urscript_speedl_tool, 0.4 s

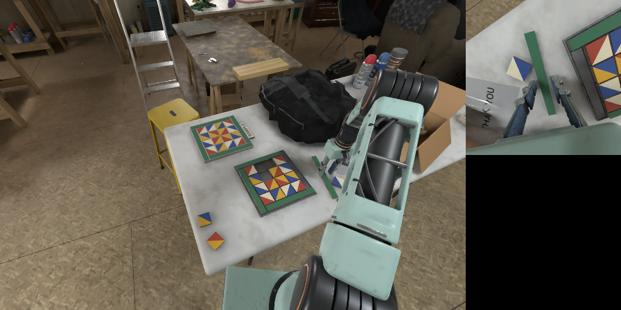R 416 752 536, 0 100 0, -99 0 -17, 37. Base. Camera 799, 0 77 64, 100 0 0

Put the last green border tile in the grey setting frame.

speedl(in_tool([0.000, -0.002, 0.014, -0.01, 0.00, 0.03]), a=5)
rq_move(186)
set_base([0.000, 0.000, 0.000])
